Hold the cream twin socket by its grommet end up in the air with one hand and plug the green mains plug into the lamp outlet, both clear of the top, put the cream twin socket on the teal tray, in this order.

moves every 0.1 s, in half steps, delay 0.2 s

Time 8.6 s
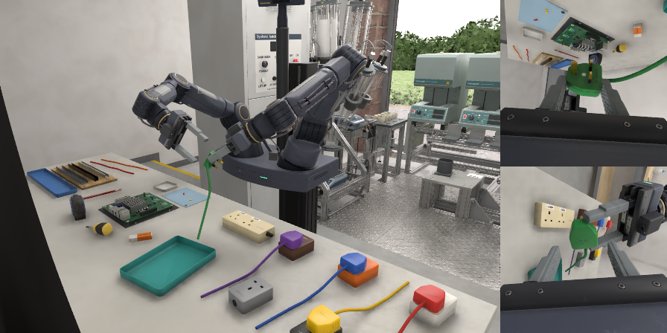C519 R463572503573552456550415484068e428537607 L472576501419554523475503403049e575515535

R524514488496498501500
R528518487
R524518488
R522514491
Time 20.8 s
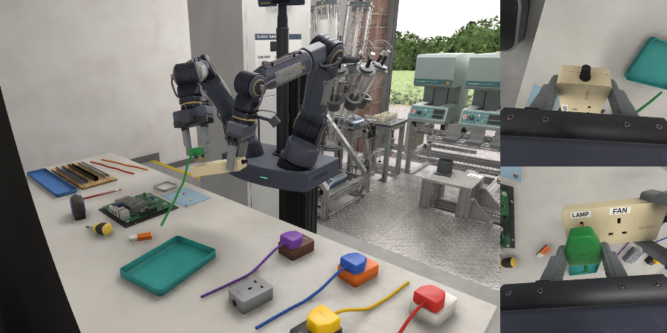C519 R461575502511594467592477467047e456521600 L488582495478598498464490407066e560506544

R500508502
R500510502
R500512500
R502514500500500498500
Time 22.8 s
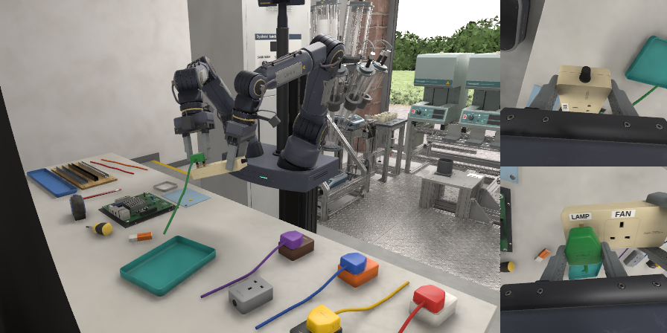C519 R462578501514593466591475468047e454522600 L488583495478598498464490407066e560506544

R502502501
R500504502
R502508501
R502510501500500498500
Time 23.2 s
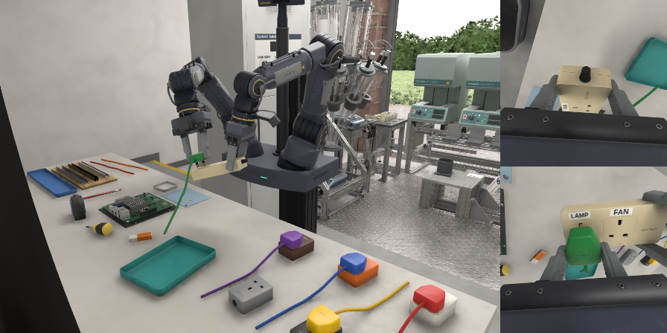C519 R462579501517592465590471469047e452523600 L488583495479598498464490407066e560506544

R502510501
R502510501
R502508501498500499500
R502504501
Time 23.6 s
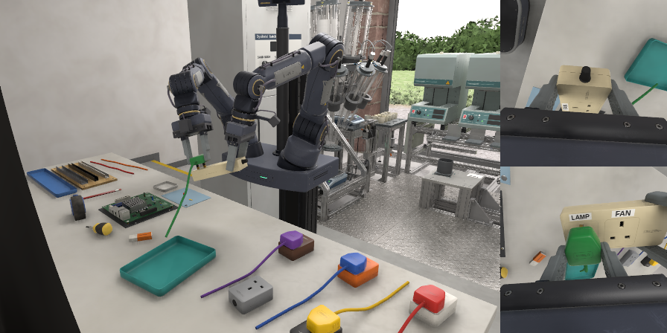C519 R462581501518592465590470469047e452523600 L488583495480598497464490407066e559506544

R501498504500500502500
R501496504
R501496504
hold
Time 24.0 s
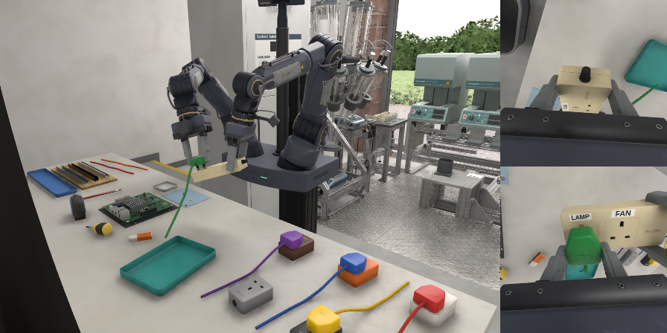C519 R462581501518592465590470468047e452523600 L488583495480598497465490407066e559506544

hold
R501498504498502500500
R501496504496506501500
R501496504496504499500
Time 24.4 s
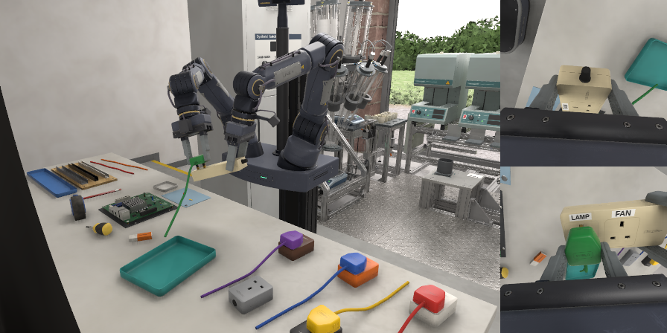C519 R462580501517592464590471468047e452523600 L488583495480598498464490407066e559506544

R500500502
R502506500
R502508500498500499500
R502506501
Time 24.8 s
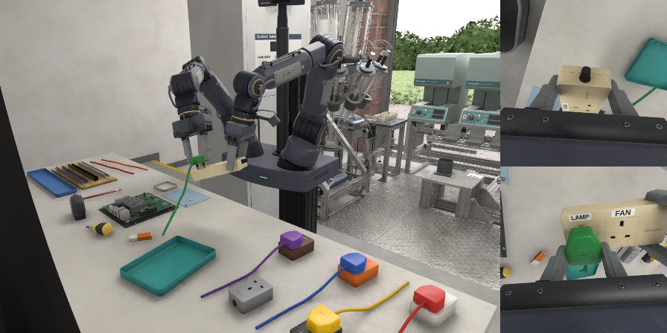C519 R462580501517591463589470467047e452522601 L488583495480598497464490407066e559506544

hold
R500498502500500500500
R500494502500500502500
R500494502
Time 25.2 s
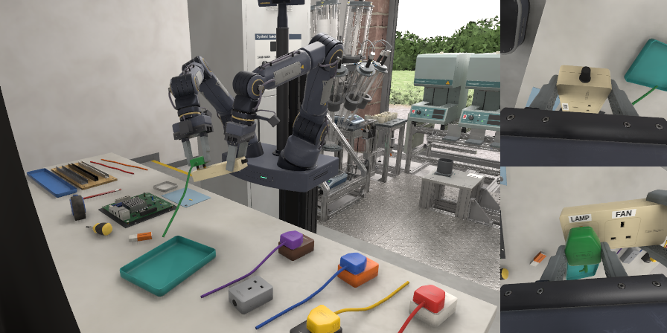C519 R462581501517591462589469467047e451522601 L488583495480598497465490407066e559506544

hold
hold
R501498504500500500519
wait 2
R500498502
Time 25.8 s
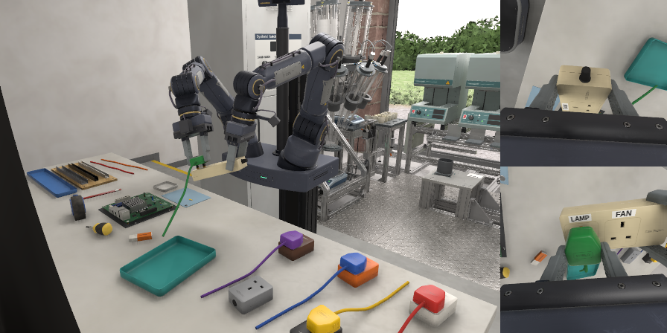C519 R462581501516591463589470467047e452522601 L488583495479598498464490407066e559506544

hold
hold
R499494504498500499534 L500496502500498502500
R494476508495502495500 L499496502503494505500
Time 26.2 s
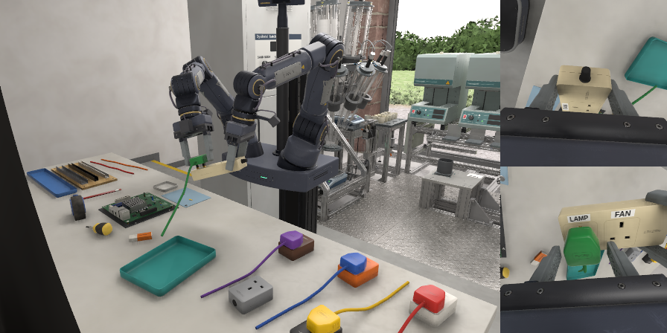C519 R462581501516591463589470467066e452522601 L487583495479598498464490407066e559506544

R490458509489502490500 L499496502506488509500
R486456503484502483500 L497498505509482514500
R485466495480502478500 L495498505510476518500
R484474491480502474500 L491498504513472520500
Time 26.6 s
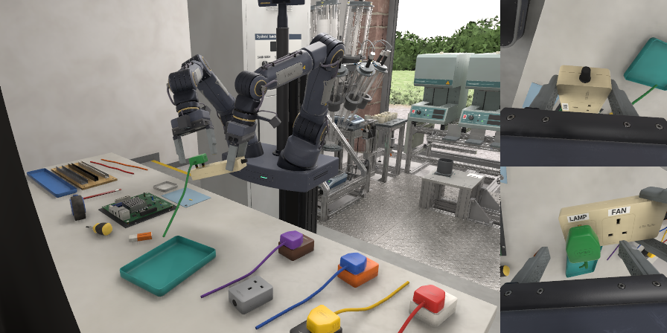C519 R461575501520588458588464467100e448520605 L487582495475597499470492405066e561506544

R484476491479502472500 L489496505513472522500
R482478492479504472500 L485496506513472522500
R480482494481504470500 L485494508513472522500
R478484495483502469500 L483494508515472521500
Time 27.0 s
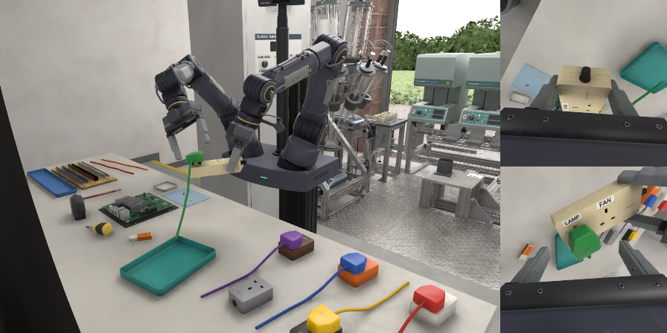C519 R458571499533578447580447472100e442521609 L485583495463593502488497401066e563506545

R476486495485502469500 L481494506515472521500
R476488495486504468500 L477492507513470522500
R474492494488504466500 L477492507513470522500
R482498486488504466500 L475490508513472520500
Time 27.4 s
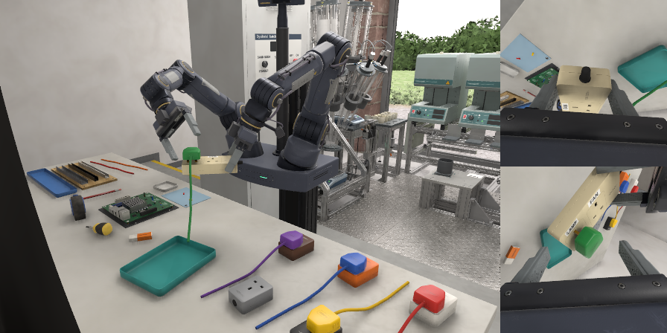C519 R453567497549560436563425479100e430528613 L481582496448585502511509401066e566505546

R494506473490504467500 L475490506513472520500
R512514454493504471500 L475488506513474520500
R526520443496504474500 L478488503510478518500
R531516448495504481500 L484490502507484513500
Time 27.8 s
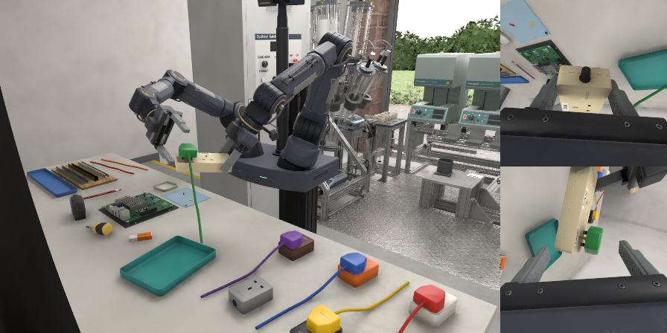C519 R450568493559542431543411483100e425539610 L476581497436577497530520407066e568504547

R522510464497504486500 L488494503504490509500
R510502483498502492500
R503500497
hold
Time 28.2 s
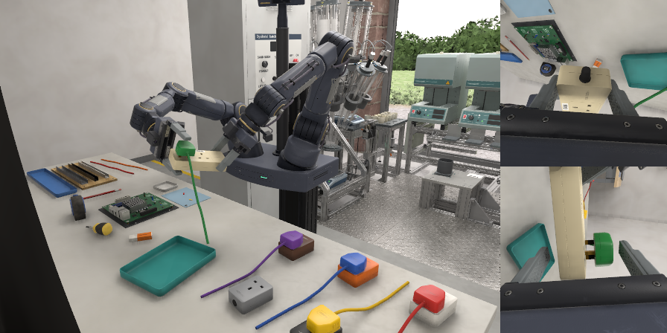C519 R455571483562533429531406484100e427546602 L473580497431572494537528411066e568505547

R501498504500500500460
R499498504500500500460
R499498504500500500460
hold
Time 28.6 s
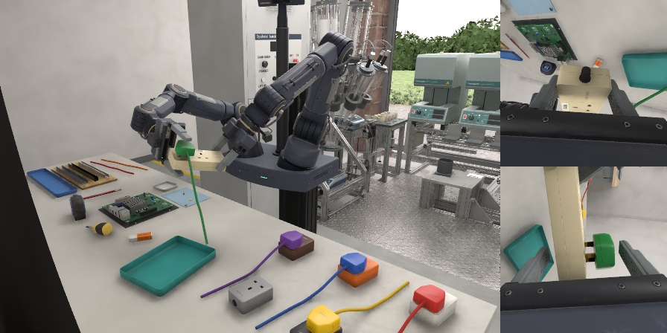C519 R455571483562533429530406483100e427546602 L473580497431572494537528411066e568505547

R500498502498500500460
R500498502498500500460
R499502502500500500460 L499492502499498502500
R501500504500500500460
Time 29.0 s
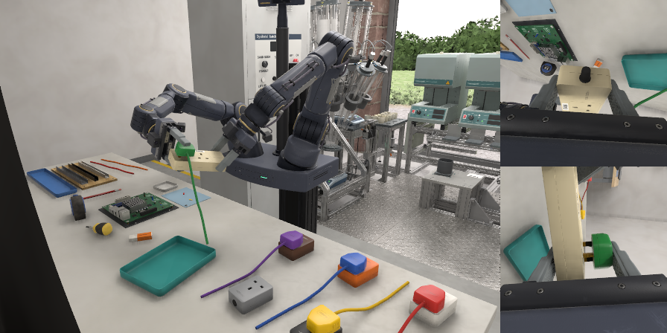C519 R455571482562532429530406484062e427547602 L473580497431573494537528411066e568505547

R503496503500500500460
R502496501500502500460 L500498502
R502498501500502500460
hold
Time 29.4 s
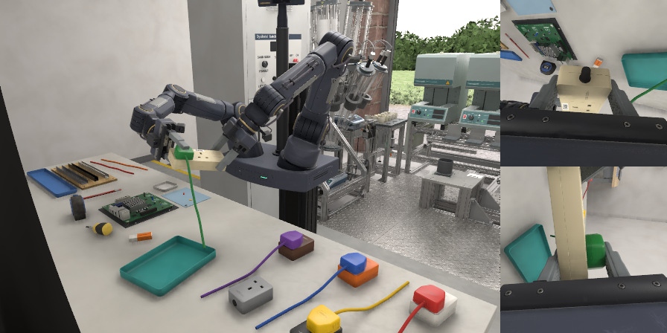C519 R455571483563533429531406484051e427547602 L473579497431572494537528412066e568504547

hold
hold
hold
hold
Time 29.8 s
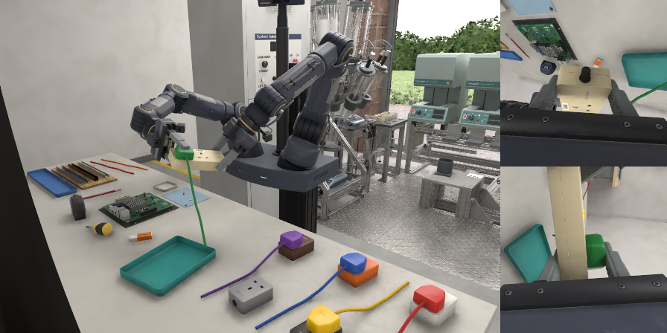C519 R455571483562533429531406484051e427547602 L473579497431572494537528412066e568504547

hold
hold
hold
hold
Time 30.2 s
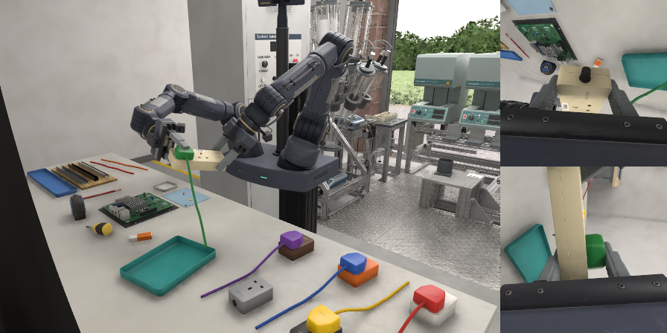C519 R455571483562533429531406484051e427547602 L473579497431572494537528412066e568504547

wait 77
R502496501500500500521
hold
hold
R501498504
hold
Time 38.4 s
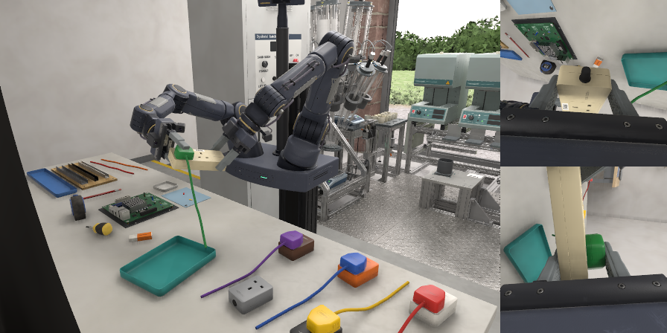C519 R455571482563533429531406484051e427547602 L473579497431572493537528412066e568504547

hold
hold
hold
R496496507
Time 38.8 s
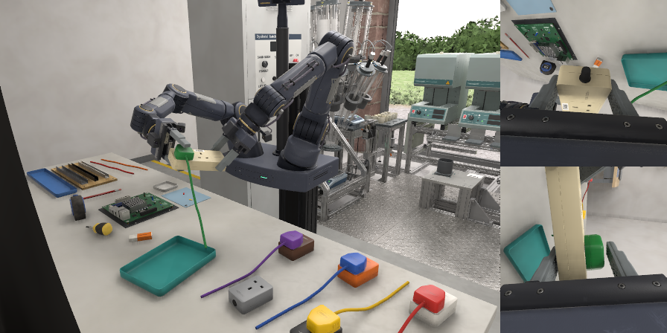C519 R455571483563533429531406484072e427546602 L472579497431572494538528412066e568504547

R484490520
R470482538
R457476553
R449470563
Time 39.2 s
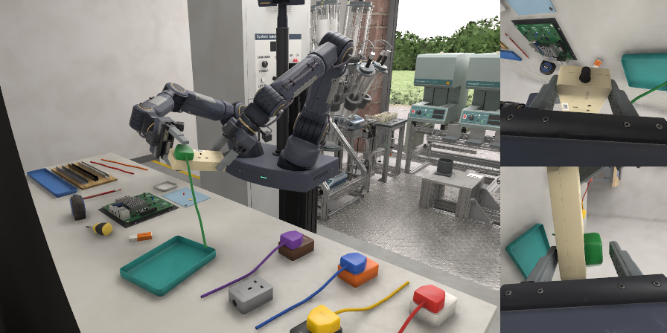C519 R452569486562533429531406484072e425545606 L473580497431572494538528412066e568504547

R444468568
R443468571 L496498493498498500500
R446470566 L489500472497492495500
R452472558e478492548 L479502445495484489500
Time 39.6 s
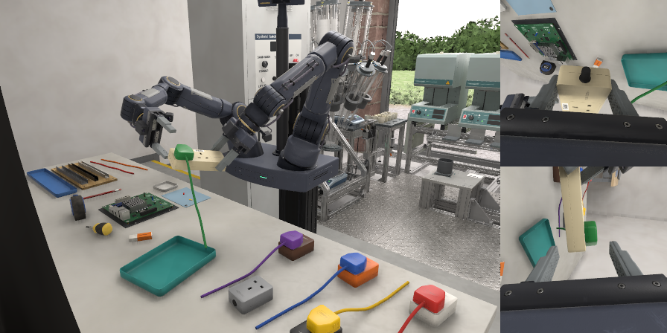C519 R440563499562533429531406484072e418539618 L472579497431572493538528412066e568505547

R461478546e484496537 L469504421496476484500
R473486533 L465504401494470483500
R488490517 L462504392494468481500
R499496506 L462502392493468479500
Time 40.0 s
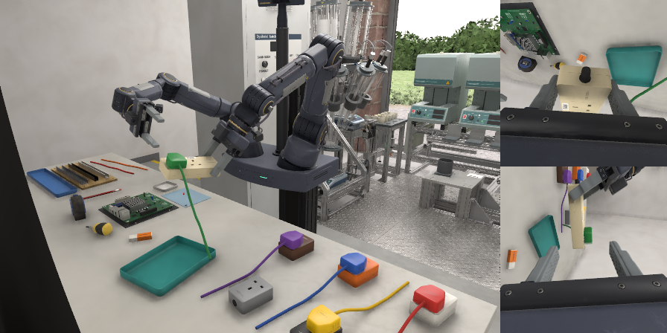C519 R432559509562533429531406484072e415537627 L467581481441579482554521418066e556507542

L462504392493468479500
L466510397492470481500
L468528405492472483500
L474552422492476485500
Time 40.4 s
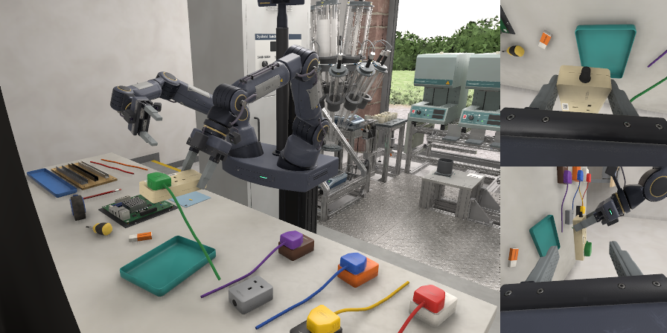C519 R431559509562533429531406484072e415537627 L459583459460586468573509432066e534517536

L485576452496486491500
L495590477497494497500
L502596491
L502590500
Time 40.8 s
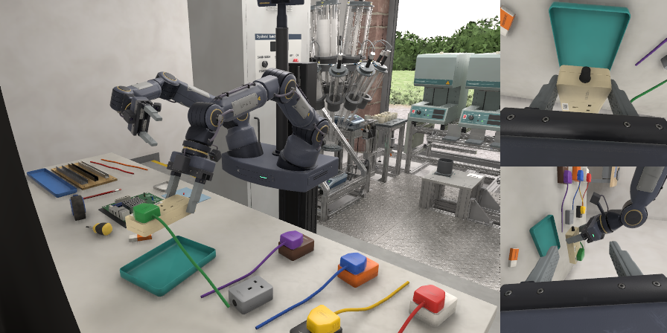C519 R431559509562533429531406484072e415537627 L455597447471588461581501441066e521532530

L502574501
L502550501
L503526503
hold
